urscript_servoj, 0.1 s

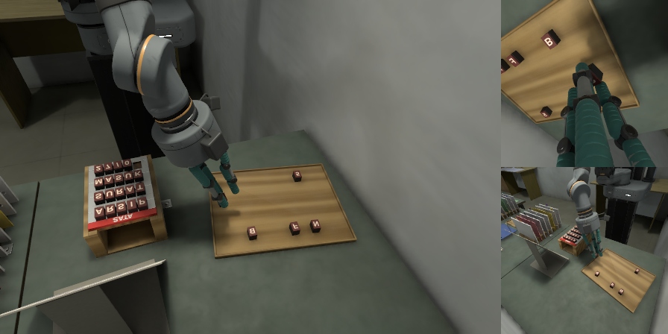R joints 19 -31 47 98 28 37 -31, 619 136 84, 7 34 -94, 6 -94 -34, 26. Torso joints 764. Camera 1000 28 562, -65 27 -71, 34 94 5
servoj([0.3268, -0.5427, 0.8214, 1.7054, 0.4810, 0.6456, -0.5401])
rq_move(202)
set_torso([0.764])

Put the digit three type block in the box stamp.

servoj([0.3327, -0.5796, 0.7467, 1.7455, 0.2995, 0.6679, -0.6735])
rq_move(211)
